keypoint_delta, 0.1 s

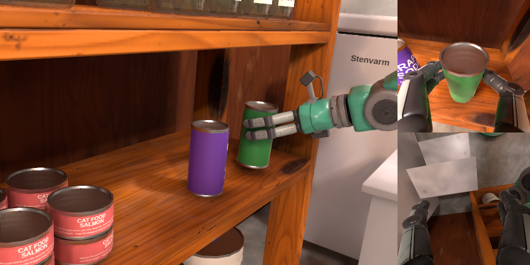R 492 21 856, 0 100 0, -67 0 -75, 126, tips 0 -75 146, 12 74 147, -12 74 147. L 134 212 820, -83 34 44, 47 0 88, 56, tips 0 36 145, 12 -36 146, -12 -38 146. Camera 830, 2 28 96, 100 -7 0

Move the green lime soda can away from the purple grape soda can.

R500500500 L495500503492499486507499511t500464487i500531491m500529493
